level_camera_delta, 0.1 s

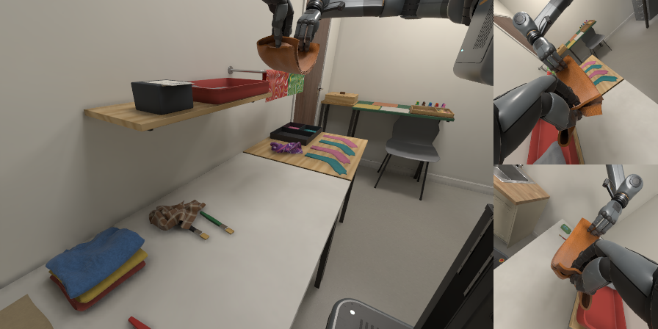R 225 -39 942, -8 100 -2, -52 -6 -85, 0, tips 16 42 121, 25 59 124, 6 58 123, -13 54 121. L 96 -44 742, -2 100 9, -53 7 -85, 2, tips 17 -41 121, 25 -59 124, 6 -60 124, -13 -55 121. Base. Camera 1317, 1 43 90, 100 -2 0

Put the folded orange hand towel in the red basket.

R500500500t506531482i498478490m500489495r500500501 L500500500500500500498t506467481i498522490m500513495r500501500 B509500500
